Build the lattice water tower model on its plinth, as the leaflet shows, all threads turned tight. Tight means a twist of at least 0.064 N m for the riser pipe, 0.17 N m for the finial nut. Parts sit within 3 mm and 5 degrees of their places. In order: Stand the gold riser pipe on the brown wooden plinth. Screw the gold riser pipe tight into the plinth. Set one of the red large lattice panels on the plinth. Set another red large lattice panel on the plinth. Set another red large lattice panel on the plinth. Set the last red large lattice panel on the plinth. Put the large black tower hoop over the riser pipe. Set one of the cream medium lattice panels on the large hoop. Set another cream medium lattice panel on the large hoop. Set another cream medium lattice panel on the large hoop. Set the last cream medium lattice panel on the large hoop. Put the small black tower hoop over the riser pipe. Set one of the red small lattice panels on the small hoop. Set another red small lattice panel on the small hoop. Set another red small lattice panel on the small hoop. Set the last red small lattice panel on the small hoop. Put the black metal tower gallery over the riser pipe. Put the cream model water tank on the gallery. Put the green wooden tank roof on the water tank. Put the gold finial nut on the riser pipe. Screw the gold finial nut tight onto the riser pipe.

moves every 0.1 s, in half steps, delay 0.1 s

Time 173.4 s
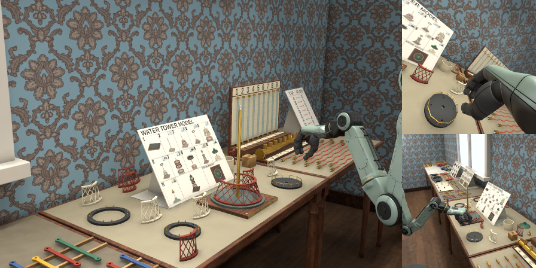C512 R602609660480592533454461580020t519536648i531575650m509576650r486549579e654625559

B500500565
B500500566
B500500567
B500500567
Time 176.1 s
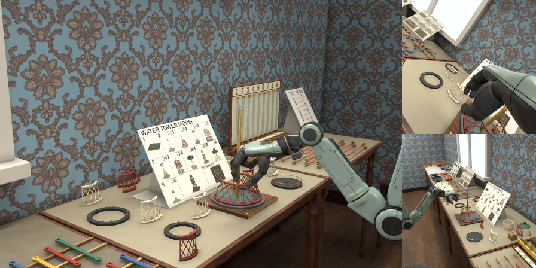C512 R536609579463592511412461528024t519534648i531577650m509578650r486549579e642625538

B515500501
B525500501
B533500500
B540500500
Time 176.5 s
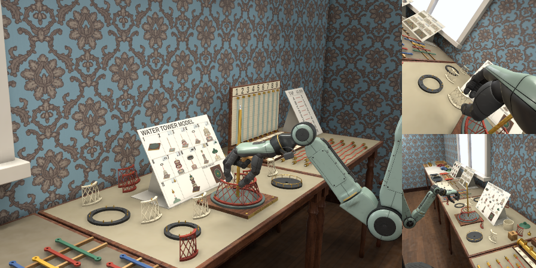C512 R528608578463592511412461528024t519534648i531577650m509578650r486549579e636625537

B546500501
B551500501
B555500501
B559500501
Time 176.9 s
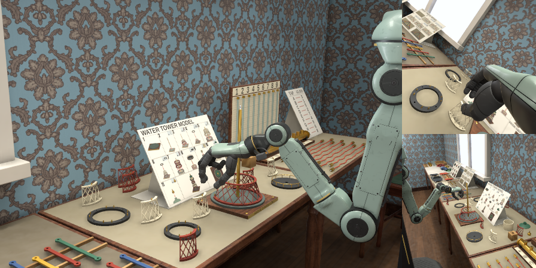C512 R507609575463592511412461528024t519534648i531577650m509578650r486549579e616625535

B560500501
B560500501
B559500501
B557500501
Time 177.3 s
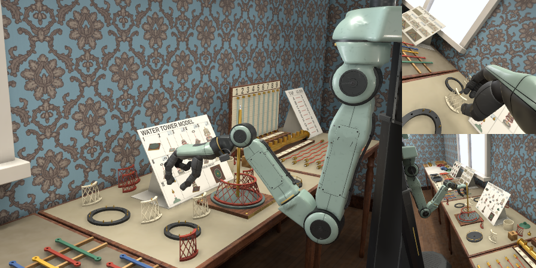C512 R480609572463592511412461528024t519534648i531577650m509578650r486549579e590625532

B553500501
B548500501
B542500501
B535500501
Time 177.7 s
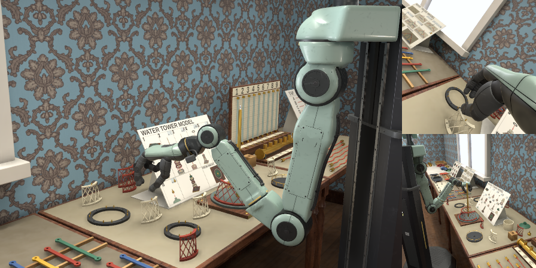C512 R457609569463592511412461527024t519534648i531577650m509578650r486549579e566625529

B528500500
B519500500
B510500500
hold
